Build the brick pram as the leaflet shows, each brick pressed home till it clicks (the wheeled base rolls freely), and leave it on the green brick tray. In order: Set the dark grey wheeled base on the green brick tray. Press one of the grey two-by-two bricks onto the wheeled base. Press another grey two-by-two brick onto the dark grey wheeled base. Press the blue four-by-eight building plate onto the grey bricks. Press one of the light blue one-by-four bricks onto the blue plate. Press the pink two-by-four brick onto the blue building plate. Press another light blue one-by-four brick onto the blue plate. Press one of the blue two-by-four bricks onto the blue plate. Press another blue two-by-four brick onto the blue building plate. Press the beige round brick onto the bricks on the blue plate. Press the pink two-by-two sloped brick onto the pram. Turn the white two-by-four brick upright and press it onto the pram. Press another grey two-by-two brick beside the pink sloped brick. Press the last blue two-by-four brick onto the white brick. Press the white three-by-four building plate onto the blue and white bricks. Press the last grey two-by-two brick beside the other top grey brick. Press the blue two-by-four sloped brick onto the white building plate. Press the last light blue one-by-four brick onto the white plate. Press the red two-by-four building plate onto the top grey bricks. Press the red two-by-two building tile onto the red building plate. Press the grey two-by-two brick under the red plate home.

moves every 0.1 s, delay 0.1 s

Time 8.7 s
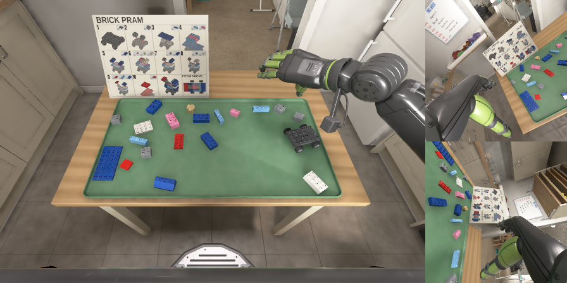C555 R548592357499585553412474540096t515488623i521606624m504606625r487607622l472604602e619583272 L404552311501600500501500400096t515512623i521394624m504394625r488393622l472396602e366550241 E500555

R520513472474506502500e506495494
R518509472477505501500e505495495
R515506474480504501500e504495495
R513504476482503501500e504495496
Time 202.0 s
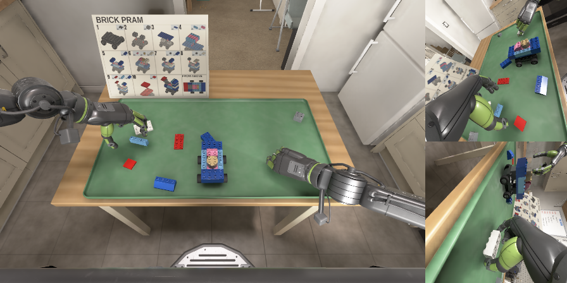C555 R556644330517571568403500524041t515509624i515585625m506543574r490540566l479539560e627580251 L439616333499600500419499442069t515496625i524411626m506411626r490460566l478461559e372545267 E500555

Rt500503500i500496500
Rt500511500i500489500m500500498r500500498l500500498
Rt500519499i501482499m500500497r500500497l501500497
R500498500499500501500t501522498i502479498m500500497
R500496500495499501500t501522497i502479497m500500497r500500497l501501497
R501496500490498502500m500500497r500500497
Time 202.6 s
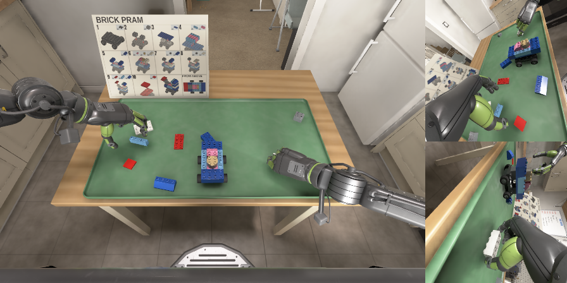C555 R556644331516572567403500524038t515510624i515583625m506543571r490540564l479539557e628578252 L439616333499600500419499442069t515496625i524411626m506411626r490460566l478461559e372545267 E500555

R501497501485497503500m500500497l500500498
R502497501482497504500m500500497r500500497l500500498
R501497502482498504500
R501497501482498504500m500500497r500500497l500501498
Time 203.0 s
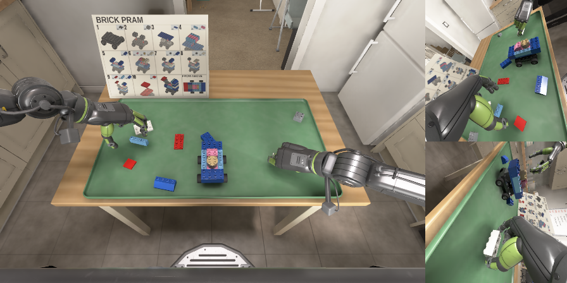C555 R557643331511586550402501520038t515511624i515583625m506544568r491540560l479540554e628571260 L439616333499600500419499442069t515496625i524411626m506411626r490460566l478461559e372545267 E500555

R500498501481497504500
R501498502477497504500t502521497m500500497r499501498l500501498
R500499502474496505500
R499499502472495505500
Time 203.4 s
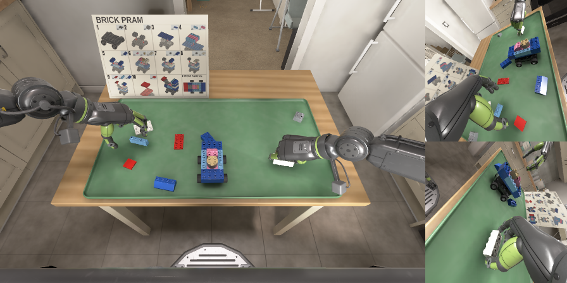C555 R557643331504597522401501516038t515511624i514583625m507544564r490541558l479541552e625569269 L439616333499600500419499442069t515496625i524411626m506411626r490460566l478461559e372545267 E500555

R499500502471495504500m500501499r500501499l500501499
R499500501471496503500
R499501501471496503500
R500502502471496502500r500501499
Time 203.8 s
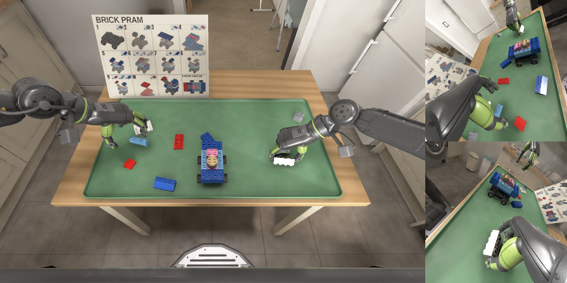C555 R556643331498598481400500509038t515510624i515583625m506544563r490542557l478542551e616574282 L439616333499600500419499442069t515496625i524411626m506411626r490460566l478461559e372545267 E500555

R500502502472495502500
R499502501472496501500
R499502501473496500500
R500500501480497500500
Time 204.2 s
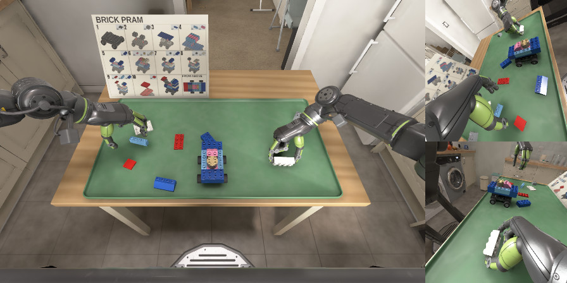C555 R556643331498582442400499502038t515510624i515583625m506545563r490542556l478542551e599580296 L439616333499600500419499442069t515496625i524411626m506411626r490460566l478461559e372545266 E500555

R500498500488498500500
R501499499494499499500
R501502498
hold
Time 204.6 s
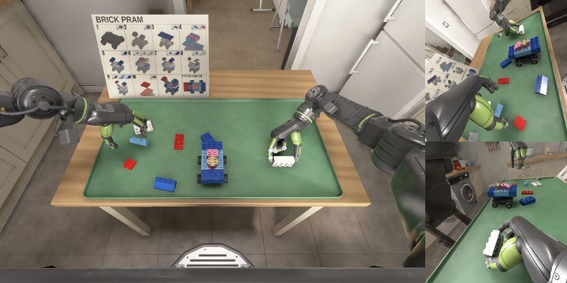C555 R556643331500571430400499500038t515510624i515583625m506545563r490542556l478542551e591582300 L439616333499600500419499442069t515496625i524411626m506411626r490460566l478461559e372545266 E500555

R501501499500500500500
hold
hold
hold
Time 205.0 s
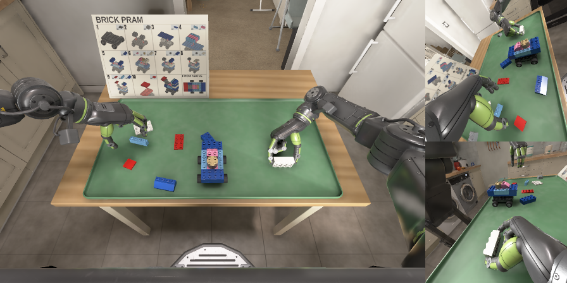C555 R556643331500571430400499500038t515510624i515583625m506545563r490542556l478542551e590582300 L439616333499600500419499442069t515496625i524411626m506411626r490460566l478461559e372545266 E500555

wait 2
R501499498
hold
R501499499
hold
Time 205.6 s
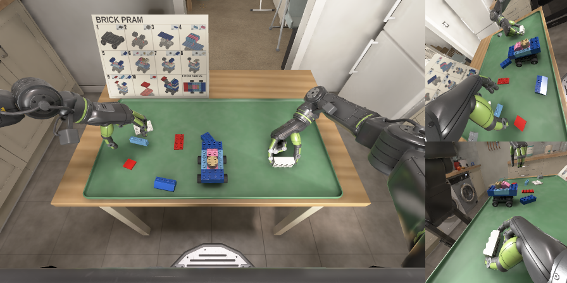C555 R557644331500571430400499500038t515510624i515583625m506545563r490542556l478542551e591582300 L439616333499600500419499442069t515496625i524411626m506411626r490460566l478461559e372545266 E500555

hold
Rt500513499i501487499
Rt500502500i500498500
Rt500498500i500502500
Rt500496500i500504500
Rt500493500i500507500m500500502r500499501l500499501
Rt500486500i500514500m500499506r500497503l500500503
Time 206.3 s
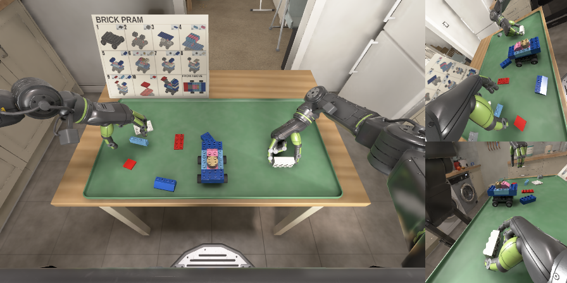C555 R557643331500571430400499500045t515506624i515588625m506545563r490542556l478542551e591582300 L439616333499600500419499442069t515496625i524411626m506411626r490460566l478461559e372545266 E500555

Rt500489500i500511500m500498507r500498506l500499504
Rm500499507l501497504
Rt500499500m500500505l501498505
Ri500499500r500500502
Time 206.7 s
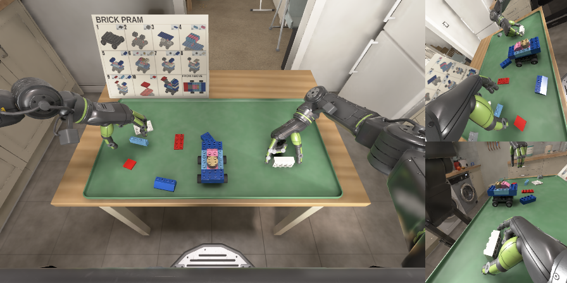C555 R557643331500571430400499500061t515495624i515599625m506543572r490540562l479539556e591582300 L439616333499600500419499442069t515496625i524411626m506411626r490460566l478461559e372545266 E500555

R500497500m500501502r500500502
R500493503r500500502l500500502
R501487508r500500502
R501479513r500500502
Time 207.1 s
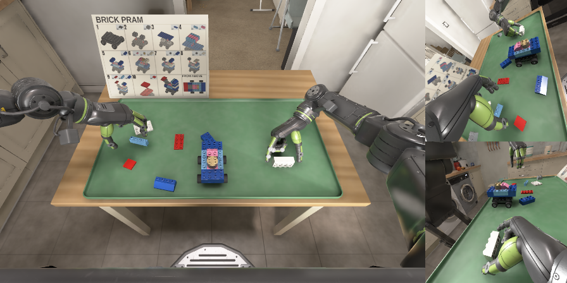C555 R557641333500571430400499500061t515495624i515598625m506544574r490540564l478539559e589581302 L439616333499600500419499442069t515496625i524411626m506411626r490460566l478461559e372545266 E500555

R500476515
R500481512
R500488507
R500493502
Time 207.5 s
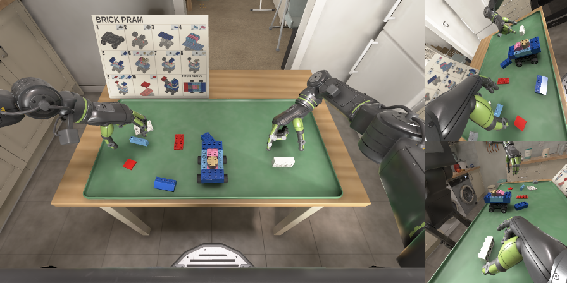C555 R557633339500571430400499500061t515495624i515598625m506544574r490540566l478539560e585578305 L439616333499600500419499442069t515496625i524411626m506411626r490460566l478461559e372545266 E500555

hold
hold
hold
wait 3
R501499495504500500500t500497500i500503500e515495496
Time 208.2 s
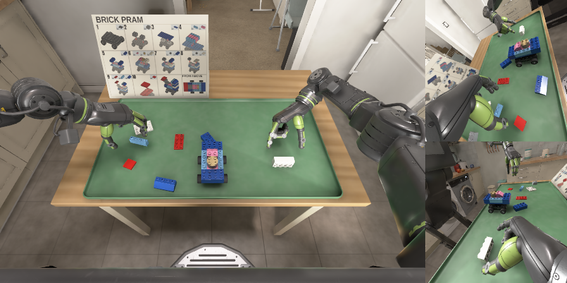C555 R557633339500571430400499500061t515495624i515598625m506544574r490540566l478539560e585578305 L439616333499600500419499442069t515496625i524411626m506411626r490460566l478461559e372545266 E500555

R501499492509500500500
R502498489515500500500
R501497487520500500500
R501496485523500501500
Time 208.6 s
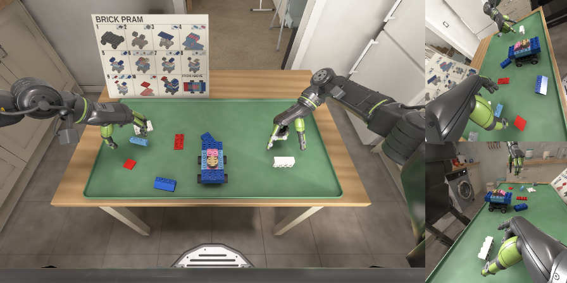C556 R557633336500582442400500499065t515492624i515601625m506544574r490540566l478539560e602573297 L439616333499600500419499442069t515496625i524411626m506411626r490460566l478461559e372544266 E500555

R500497484527500501500
R500498483531500501500e541486460
R499498482534500500500
R499498481536500500500
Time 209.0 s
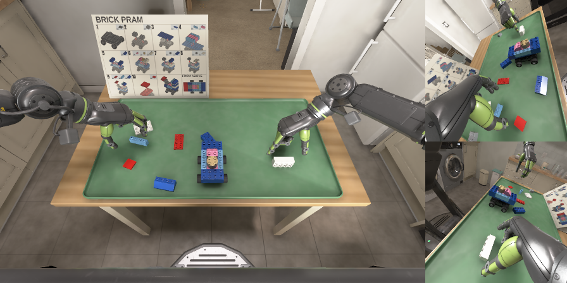C555 R557633331500598481400500499065t515492624i515601625m506544574r490540566l478539560e620568279 L439616333499600500419499442069t515496625i524411626m506411626r490460566l478461559e372545266 E500555

R499499480538499501500
R499499480538499501500
R499499483532500501500
R498500487526500501500
